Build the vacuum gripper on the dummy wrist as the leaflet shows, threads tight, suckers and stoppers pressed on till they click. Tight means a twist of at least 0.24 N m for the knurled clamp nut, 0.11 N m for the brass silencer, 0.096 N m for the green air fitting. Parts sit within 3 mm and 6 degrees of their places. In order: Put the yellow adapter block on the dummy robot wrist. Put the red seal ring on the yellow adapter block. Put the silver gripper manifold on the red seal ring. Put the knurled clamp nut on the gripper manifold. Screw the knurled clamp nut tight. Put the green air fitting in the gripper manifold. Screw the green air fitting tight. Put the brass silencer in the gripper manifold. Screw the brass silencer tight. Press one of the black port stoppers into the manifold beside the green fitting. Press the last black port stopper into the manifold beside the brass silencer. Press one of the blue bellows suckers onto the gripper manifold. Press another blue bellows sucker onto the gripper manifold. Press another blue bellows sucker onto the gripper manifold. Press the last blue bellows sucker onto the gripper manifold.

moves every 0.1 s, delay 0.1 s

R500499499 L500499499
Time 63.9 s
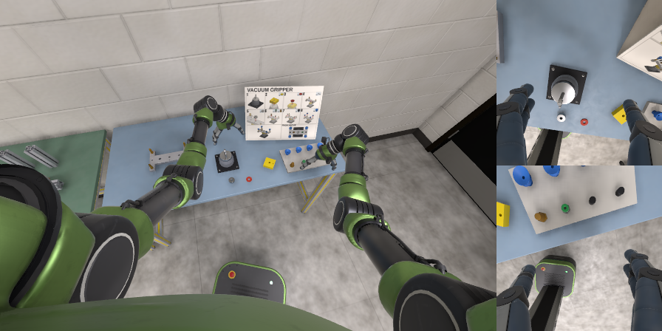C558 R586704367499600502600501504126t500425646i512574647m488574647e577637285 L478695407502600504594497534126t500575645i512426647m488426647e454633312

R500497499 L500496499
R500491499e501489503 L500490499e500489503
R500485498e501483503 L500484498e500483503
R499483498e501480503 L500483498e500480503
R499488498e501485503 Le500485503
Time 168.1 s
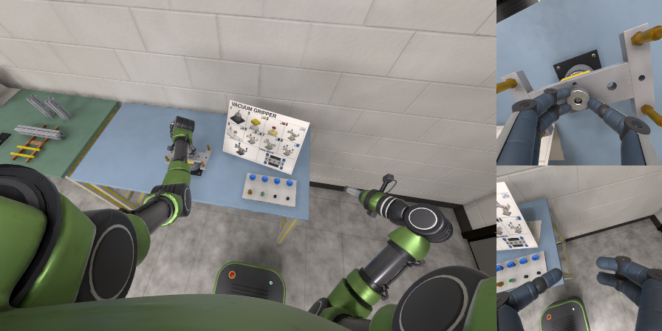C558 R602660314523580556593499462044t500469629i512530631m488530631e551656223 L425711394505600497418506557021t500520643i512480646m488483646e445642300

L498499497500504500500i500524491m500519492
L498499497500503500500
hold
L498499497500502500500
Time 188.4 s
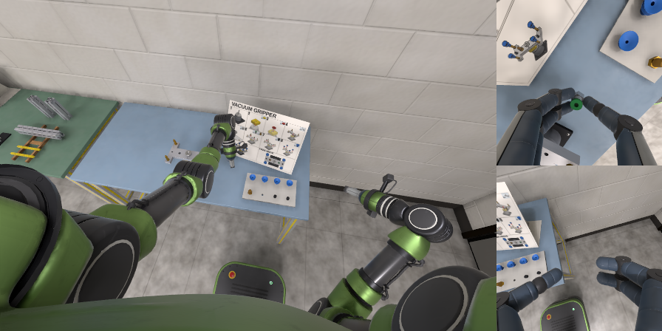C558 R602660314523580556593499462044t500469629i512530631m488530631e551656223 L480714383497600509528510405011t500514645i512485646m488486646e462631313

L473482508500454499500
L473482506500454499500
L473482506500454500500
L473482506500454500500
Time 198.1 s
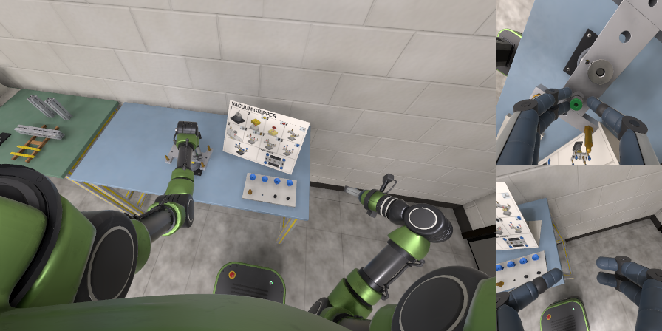C558 R602660315523580556593499462044t500469629i512530631m488530631e551656223 L438710392502600491467509594022t500520645i512481646m488481647e447646294

L498496498500434500500
L498497498500427501500
L498498498500423501500
L498498498500423502500
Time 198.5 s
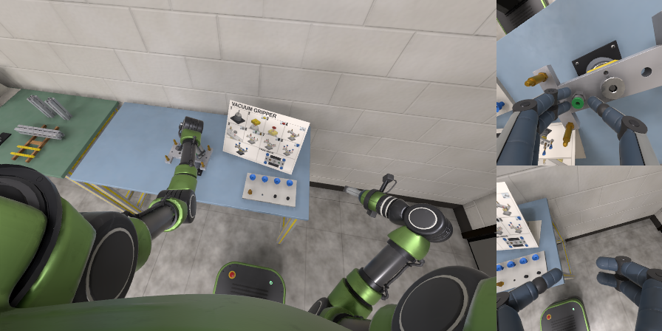C558 R602660315523580556593499462044t500469629i512530631m488530631e551656223 L438709391509599494418510557023t500521646i512480646m488481647e449644298

L499498497500422501500
L499498497499423501500
L500498497499423501500
L500498497499423501500
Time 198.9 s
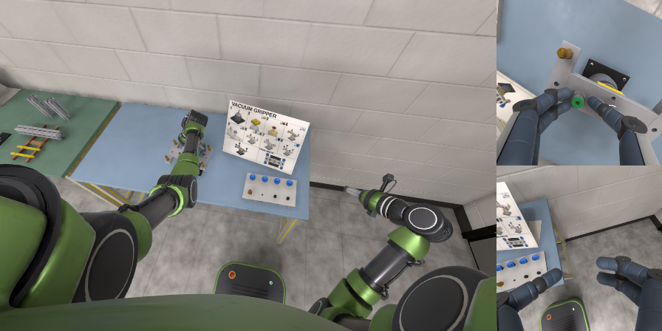C558 R602660315523580556593499462044t500469629i512530631m488530631e551656223 L438709391510599503403510476023t500521646i512480646m488480647e450637308

L501498496499423500500
L502498496499423500500
L502498496499423499500
L502498497499422499500
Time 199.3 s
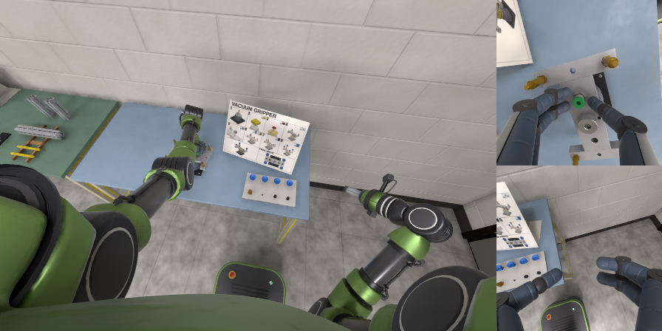C558 R602660314523580556593499462044t500469629i512530631m488530631e551656223 L438709391504599509454510412024t500521646i512480646m488480647e447628317

L502498498499422499500
L502498498499422499500
L502498499499423498500
L502499499500423498500
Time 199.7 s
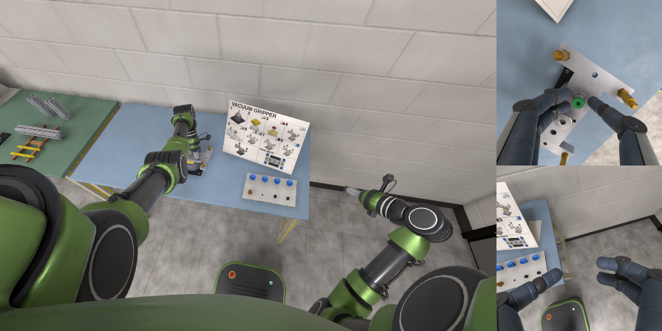C558 R602660314523580556593499462044t500469629i512530631m488530631e551656223 L439709391496599509536510407024t500521646i512480646m488480647e443626319

L502499500500423498500
L502499501500422499500
L502498501501422499500
L501499501501422499500
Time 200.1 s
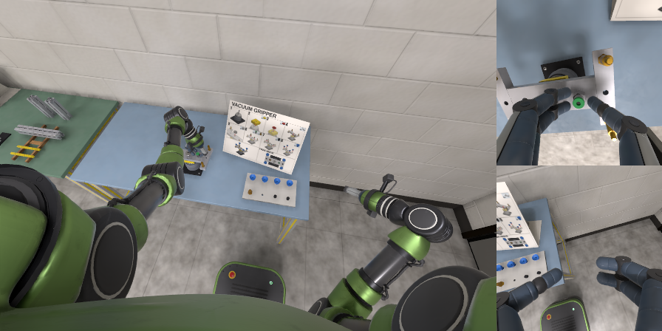C558 R602660314523580556593499462044t500469629i512530631m488530631e551656223 L439709391491600503593510465024t500521646i512480646m488480647e440633312

L500499501501423499500
L500499501501423499500
L500499501502423499500
L500500500502423500500
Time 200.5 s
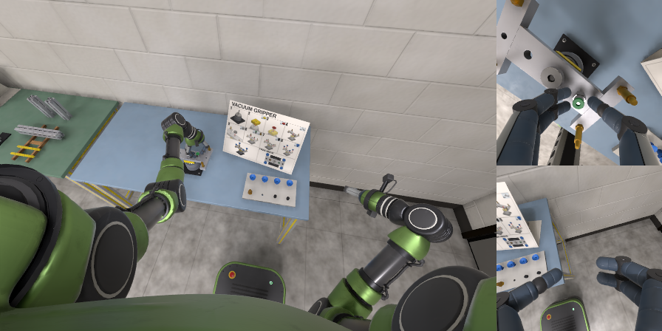C558 R602660315523580556593499462044t500469629i512530631m488530631e551656223 L439709392492599494588510547024t500521646i512480646m488480647e442641302

L499501501502429500500
L499503501502440500500
L500503501502457500500t500494500i500504500m500505500
hold
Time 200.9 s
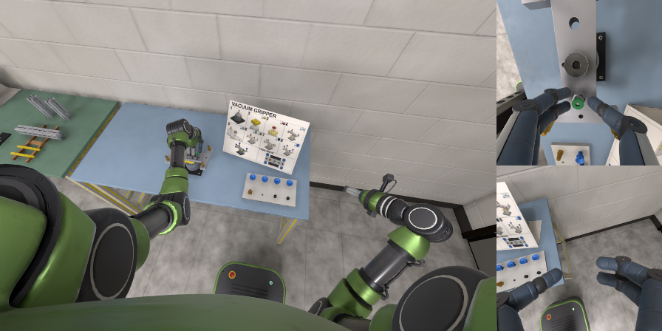C558 R602660315523580556593499462044t500469629i512530631m488530631e551656223 L438710392498600490528510595024t500521646i512480646m488480647e445646295

L500501500501489501500t500494500i500504500m500505500
L500500499t500494499i500505500m500501499
Lt500494499
Lt500497499i500501500m500503499
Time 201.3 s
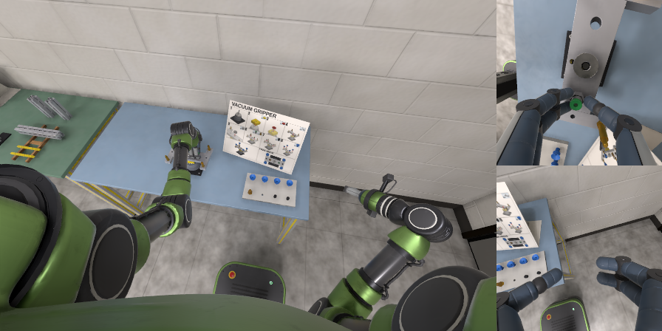C558 R602660315523580556593499462044t500469629i512530631m488530631e551656223 L438710392500600491508509599015t500515646i512483646m488484647e446646294

Lt500494497i500503498m500507498
Lt500493497i500505498m500509498
L500499499500506500500i500506498
L501499499500518500500t500493497
L501499498500535500500m500507498
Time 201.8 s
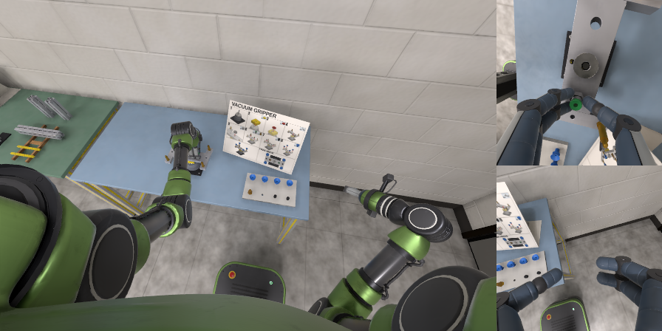C558 R602660315523580556593499462044t500469629i512530631m488530631e551656223 L438710392499600491508509599012t500514645i512485646m488484647e446646293

L501499498500552500500
L502499497500566500500
L502499497500573499500t500491497
L502499497500577499500t500489496i500505498m500507498
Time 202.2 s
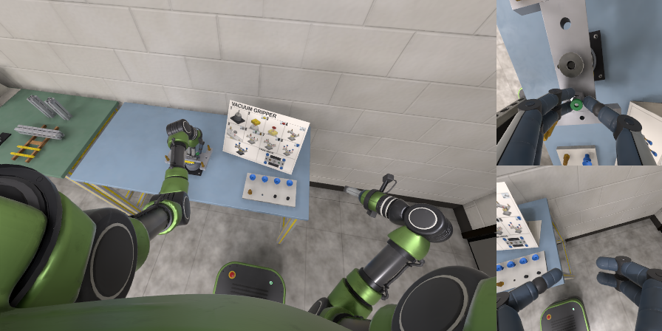C558 R602660315523580556593499462044t500469629i512530631m488530631e551656223 L439710392494600492552510585012t500514645i512486646m488486647e444645296

L501499497500578498500t500488495m500508497
L500499497500578498500
L500499496500578498500
L499499496500577499500t500489496i500505498
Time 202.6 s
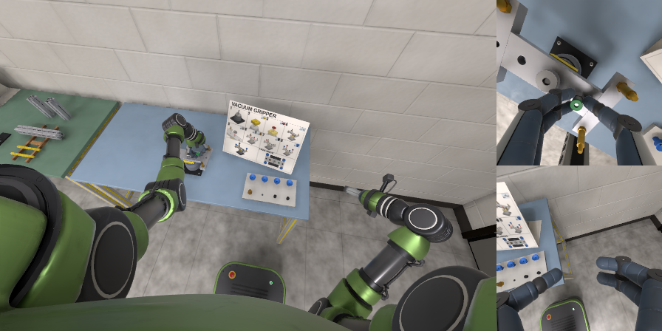C558 R602660315523580556593499462044t500469629i512530631m488530631e551656223 L439710391490599499598510517011t500514645i512486646m488486647e441639305

L499499497499577499500
L498499497499577500500
L497499497498578500500
L497499497499578500500
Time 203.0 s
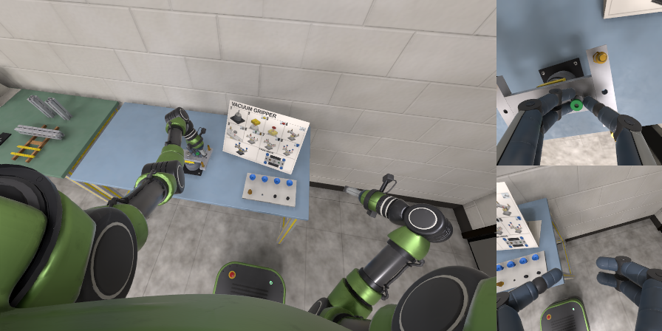C558 R602660315523580556593499462044t500469629i512530631m488530631e551656223 L439710391493600507578510438011t500514645i512486646m488486646e441630316

L497499498499578500500
L496499499499578501500
L496499499499578501500
L496499500499578502500
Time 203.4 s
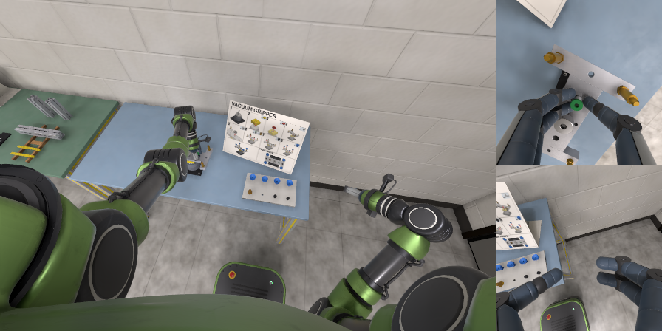C558 R602660315523580556593499462044t500469629i512530631m488530631e551656223 L438710391501599510505510401011t500514645i512486646m488486646e444624321

L497499501500577502500
L497499501500577502500
L498499502501578502500
L498499502501578502500
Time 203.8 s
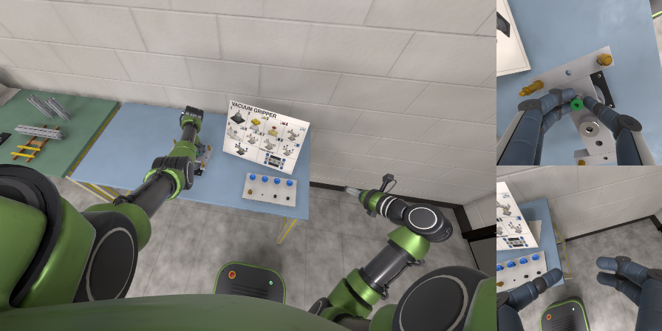C558 R602660315523580556593499462044t500469629i512530631m488530631e551656223 L438710391508599506429510430011t500514645i512486646m488486646e448630316

L499499502501578502500
L499499502501578502500
L500499502501578502500
L501499502502578501500
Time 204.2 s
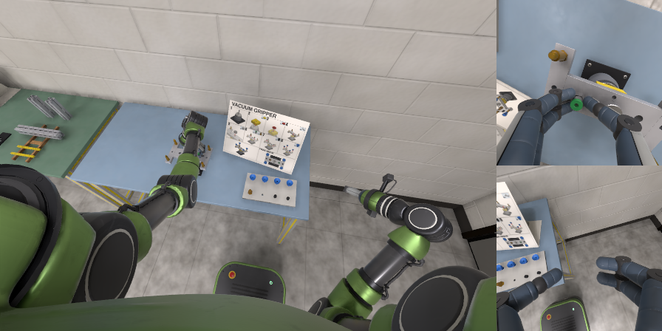C558 R602660315523580556593499462044t500469629i512530631m488530631e551656223 L438710391510599499401510507011t500514645i512486646m488486646e450639305

L501499502502578501500
L502499501502571501500
L501499501502560501500
L501499501502543500500
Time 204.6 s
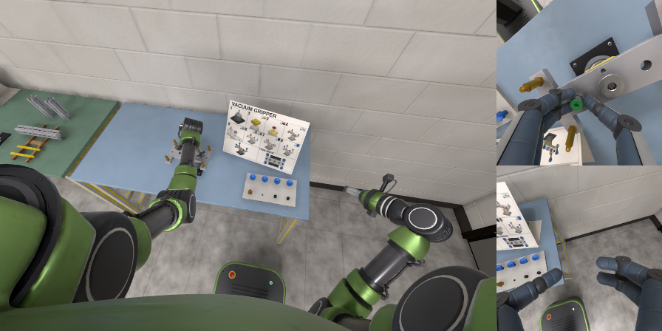C558 R602660315523580556593499462044t500469629i512530631m488530631e551656223 L438710392506599491439511578011t500514645i512486646m488486646e449645296

L501499500502525500500
hold
Lt500492497i500503499m500506498
hold
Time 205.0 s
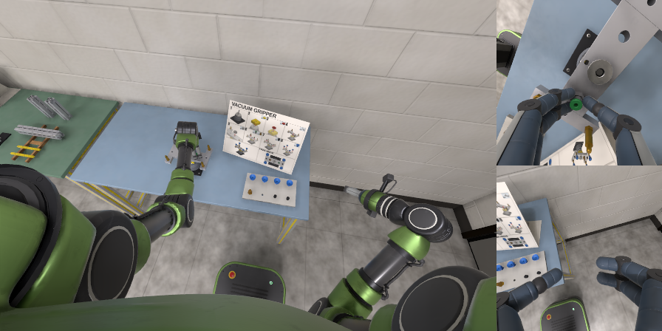C558 R602660315523580556593499462044t500469629i512530631m488530631e551656223 L438710392502600491472509595011t500514645i512486646m488485646e447646294

hold
L500499499t500494498i500503499m500505499
Lt500498500i500501500m500502500
Lt500501500i500499500m500499500
Lt500502500i500498500m500498500
Lt500503500i500497500m500497500
Lt500504500i500496500m500496500
Li500496500
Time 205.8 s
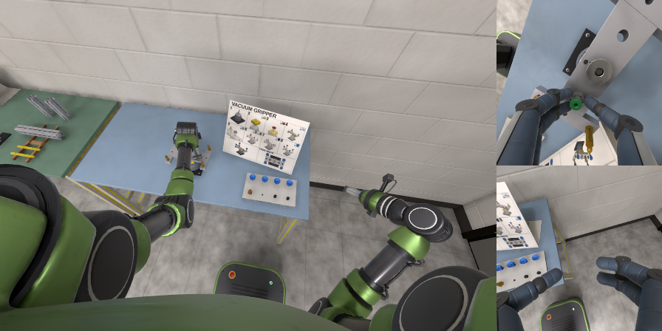C558 R602660315523580556593499462044t500469629i512530631m488530631e551656223 L438710392502600492472509596017t500516646i512483646m488482647e447646294

Lt500503500i500498500
hold
Lt500502500
L500499499500498500500
L500497499500489500500
L499495499500475500500
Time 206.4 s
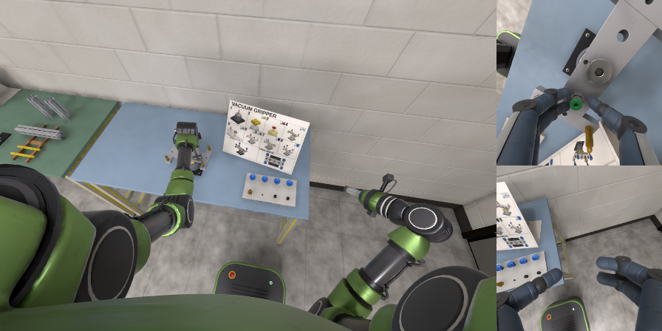C558 R602660315523580556593499462044t500469629i512530631m488530631e551656223 L438710392502600492472509596023t500521646i512480646m488480647e447646294

L499494498500456500500
L498495497500440500500
L499496498500430500500
L498497498500425501500
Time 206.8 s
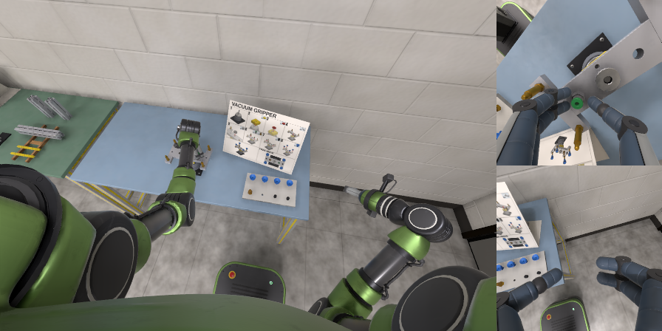C558 R602660315523580556593499462044t500469629i512530631m488530631e551656223 L438709392506600492438510578024t500521646i512480646m488480647e448645296

L498498498500423501500
L499498498500423501500
L499498497500423501500
L500498497499423501500
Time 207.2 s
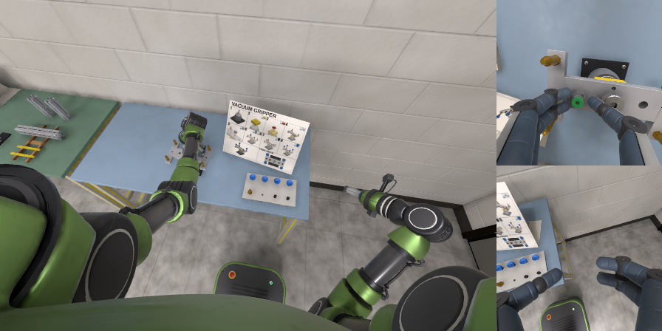C558 R602660315523580556593499462044t500469629i512530631m488530631e551656223 L438709391510599500401510507024t500521646i512480646m488480647e450640304

L500498496499423501500
L500498496498423501500
L501498496498423500500
L501498497499423500500
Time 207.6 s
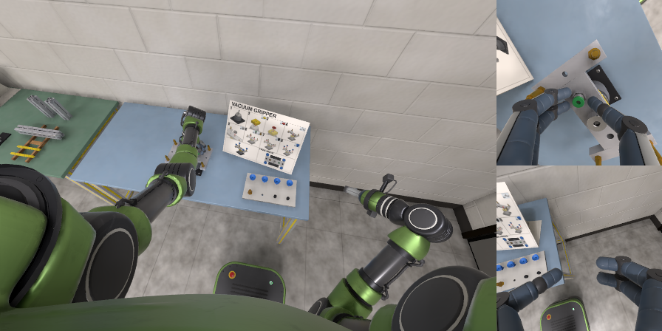C558 R602660315523580556593499462044t500469629i512530631m488530631e551656223 L438709391508599507422510439024t500521646i512480646m488480647e449631315

L502498497499422500500
L502498497499422499500
L502498498499422499500
L502498499500423499500
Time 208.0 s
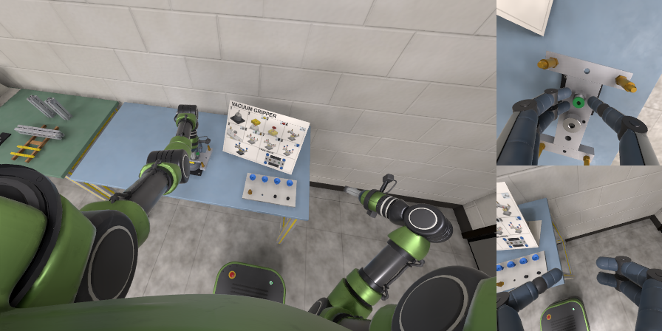C558 R602660314523580556593499462044t500469629i512530631m488530631e551656223 L438709391499600510505510401024t500521646i512480646m488480647e445625320

L502498500500423499500
L502499500500423498500
L502499500501422498500
L502499500501422498500
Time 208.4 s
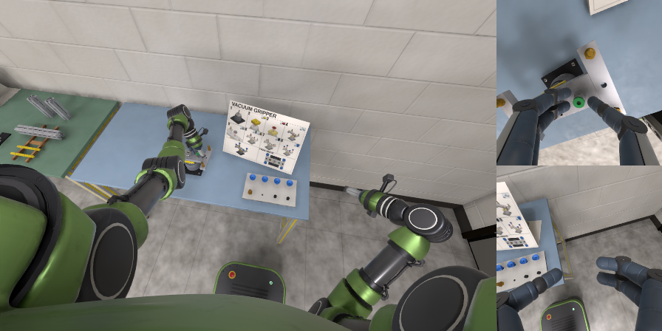C558 R602660314523580556593499462044t500469629i512530631m488530631e551656223 L439709391492599506577510438024t500521646i512480646m488480647e441630316

L502499500501422499500
L501498501501423499500
L500499501501423499500
L500499501501423499500
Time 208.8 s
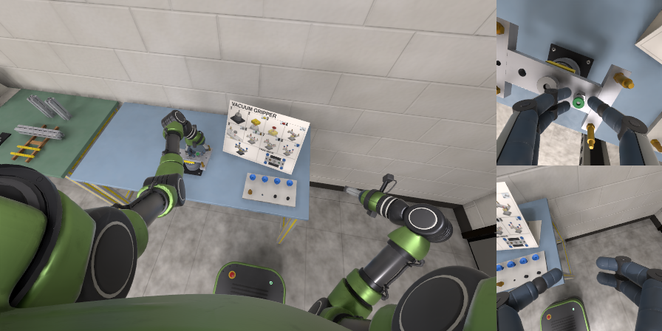C558 R602660315523580556593499462044t500469629i512530631m488530631e551656223 L439709391490599498598510517024t500521646i512480646m488480647e441639305

L500500501501423500500
L499500501502425500500
L499502501502434500500
L500503501503448500500t500495500i500503501m500505500
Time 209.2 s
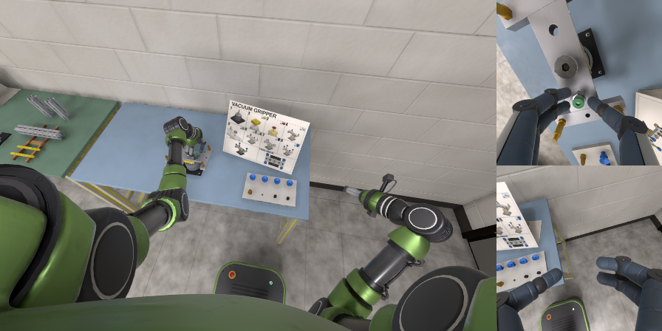C558 R602660315523580556593499462044t500469629i512530631m488530631e551656223 L438709392495599490552511585024t500521646i512480646m488480647e444644296

L500503501502467500500t500494500i500504501m500506500
Lm500506500
Lt500494500i500506500m500506500
L500500499500498501500t500494499i500506499m500501499
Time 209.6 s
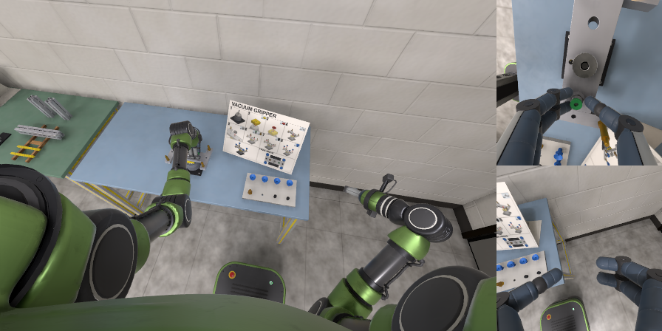C558 R602660315523580556593499462044t500469629i512530631m488530631e551656223 L438710392500600491509509599015t500516646i512483647m488484647e445646294

L500500499t500499499i500502499m500503499
Lt500495498i500504498m500506498
Lt500492496i500506497m500509497
L500500499500502500500t500492497
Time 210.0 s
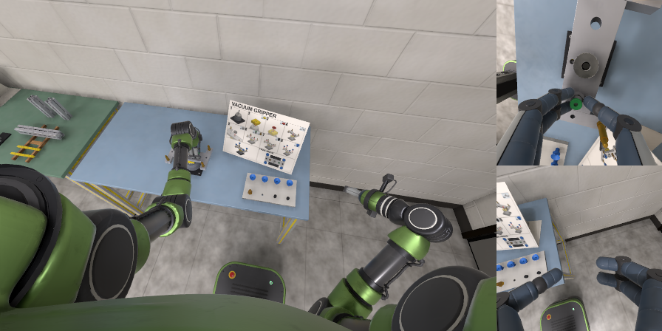C558 R602660315523580556593499462044t500469629i512530631m488530631e551656223 L438710392499600491507509599012t500514645i512485647m488484647e446646294

L500500499500512500500i500506498
L501500498500525500500
L501500498500544500500
L502500497500559500500i500506498
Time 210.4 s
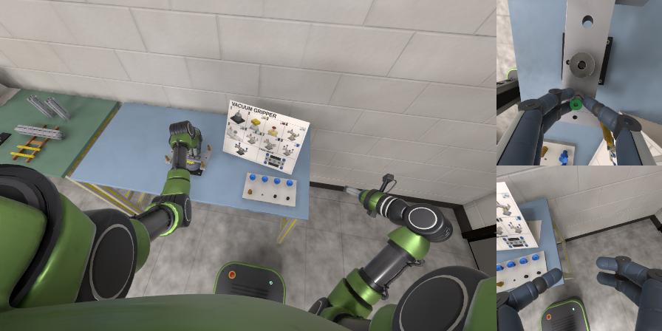C558 R602660315523580556593499462044t500469629i512530631m488530631e551656223 L438710392498600491522509597011t500514645i512485646m488485647e445646294

L502500497500570499500t500491496i500507498m500508497
L502500497501575499500t500490496m500509497
L501499497501577499500t500489496
L501499497500578498500
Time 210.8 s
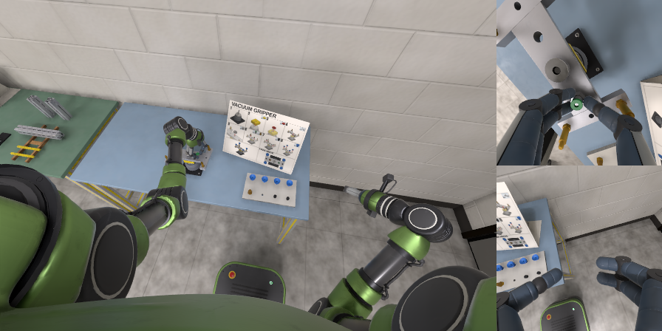C558 R602660315523580556593499462044t500469629i512530631m488530631e551656223 L439710392491599495582510556011t500514645i512486646m488486647e443643299

L500499497500578499500
L500499497499578499500
L499500497499578499500
L498499497499578499500
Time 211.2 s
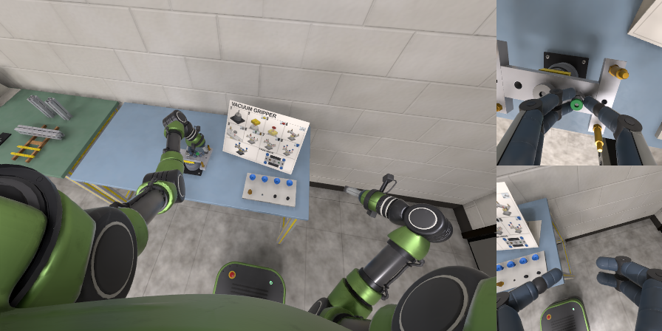C558 R602660315523580556593499462044t500469629i512530631m488530631e551656223 L439710391490599503596510476011t500514645i512487646m488486647e440636309

L498499497499578499500
L497499497499577500500
L497499498498577501500
L497499498499577501500
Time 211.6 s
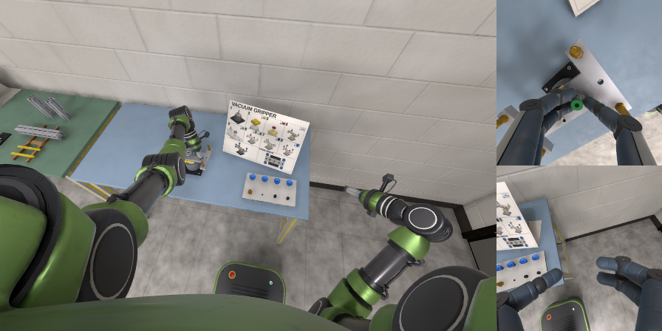C558 R602660315523580556593499462044t500469629i512530631m488530631e551656223 L439710391496599510546510412011t500515645i512487646m488486646e441627319

L497499499499578501500
L496500499499578501500
L497500500499578502500
L497500501500578502500
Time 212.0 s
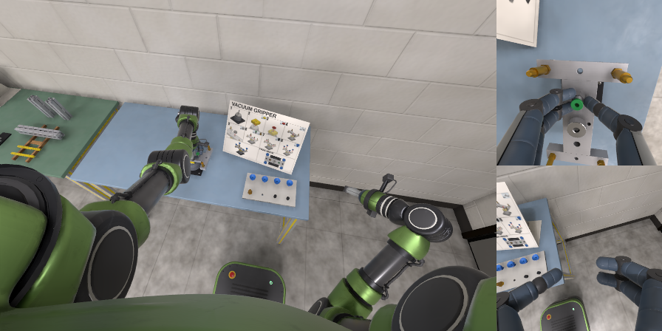C558 R602660315523580556593499462044t500469629i512530631m488530631e551656223 L438710391505599509464510407011t500515645i512487646m488487646e446625321

L497500501500578502500
L498500502500578502500
L498500502501578502500
L499500502501578502500
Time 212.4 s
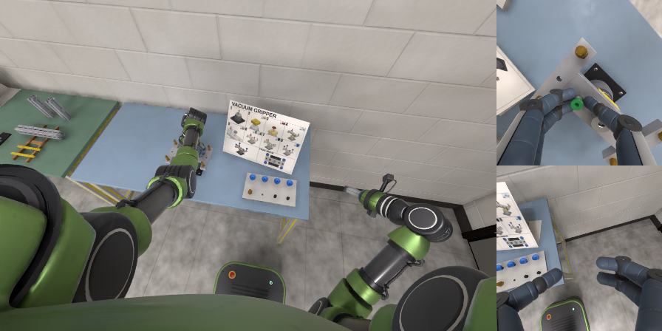C558 R602660315523580556593499462044t500469629i512530631m488530631e551656223 L438711391510599503407510465011t500515645i512487646m488487646e449633313

L499500502501578501500
L500500502501578501500
L501500502502578501500
L501500501502576501500
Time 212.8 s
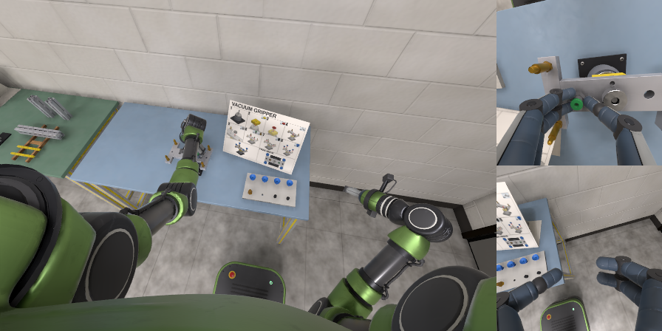C558 R602660315523580556593499462044t500469629i512530631m488530631e551656223 L438711392509599494413511547011t500514645i512487646m488486647e449641302

L501499501503566501500
L501499501503552500500
L501499500502533500500
L500499500
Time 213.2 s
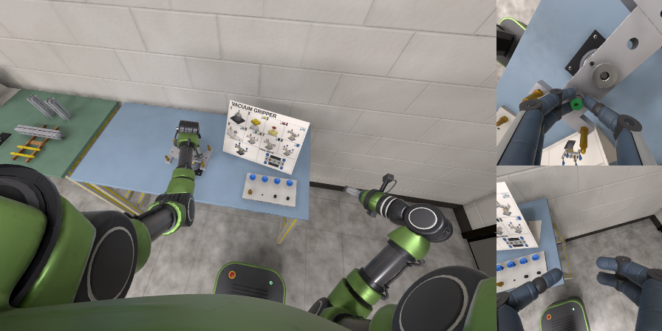C558 R602660315523580556593499462044t500469629i512530631m488530631e551656223 L438710392503600491463510593011t500514645i512486647m488486647e448646295

L500500500501507500500
hold
hold
hold
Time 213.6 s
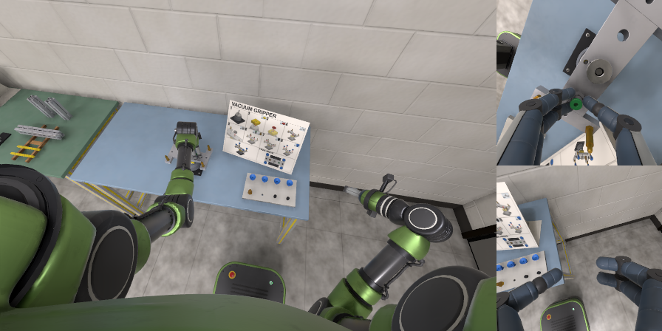C558 R602660315523580556593499462044t500469629i512530631m488530631e551656223 L438710392502600491473509596011t500514645i512486647m488486647e447646294

Lt500495498i500504499m500504499
Lt500501500i500501500m500501500
Lt500502500i500499500m500499500
Lt500503500i500497500m500497500
Lt500503500i500496500m500496500
Lt500505500i500495500m500495500
Li500495499m500496499
Li500498499m500498499
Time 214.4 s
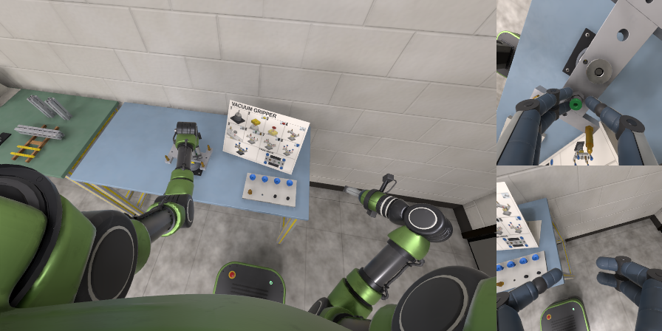C558 R602660315523580556593499462044t500469629i512530631m488530631e551656223 L438711392502600491473509596019t500518645i512482647m488481647e447646294

hold
Li500501500
L500497499500494500500
L499495499500484500500m500501500
L499493498500469500500
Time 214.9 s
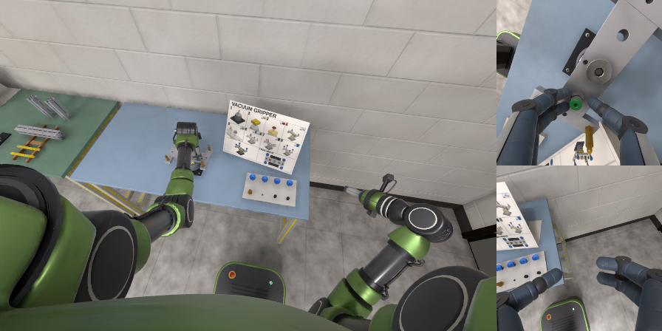C558 R602660315523580556593499462044t500469629i512530631m488530631e551656223 L438711392502600491472509595024t500521645i512480646m488479646e447646294

L499494498500454500500
L499495498500442500500
L499497498500435501500
L498498498500432501500
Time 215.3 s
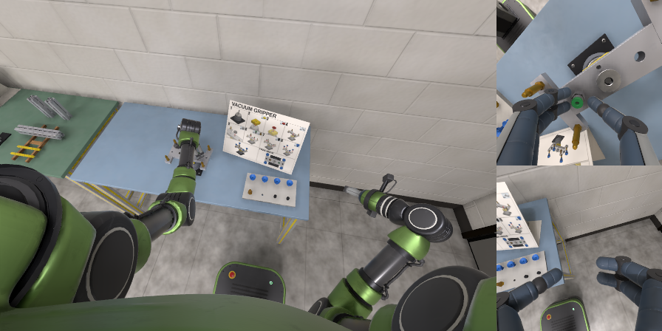C558 R602660315523580556593499462044t500469629i512530631m488530631e551656223 L438709392507600493435510576023t500521645i512480646m488480646e448645296

L498499498500431501500
L499498498500431501500
L499498498500431501500
L500498497500431501500
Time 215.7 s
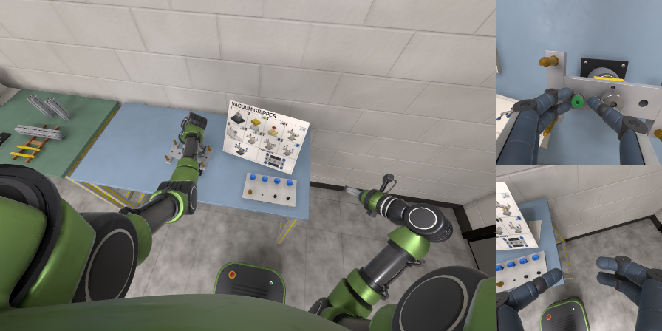C558 R602660315523580556593499462044t500469629i512530631m488530631e551656223 L438709391510599499401510511023t500521645i512480646m488480646e450640304

L500499497499431501500
L500501497499437501500
L500503497499447501500
L500504497499462500500t500495500i500504500m500504500
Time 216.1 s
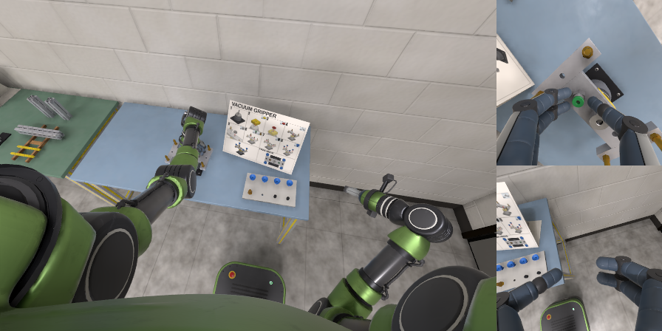C558 R602660315523580556593499462044t500469629i512530631m488530631e551656223 L438709391508600505415510448023t500521645i512480646m488480646e449632314

L500503497499478500500
Li500504500m500504500
Lt500495500i500504500m500504500
Lt500495500i500501500m500504500
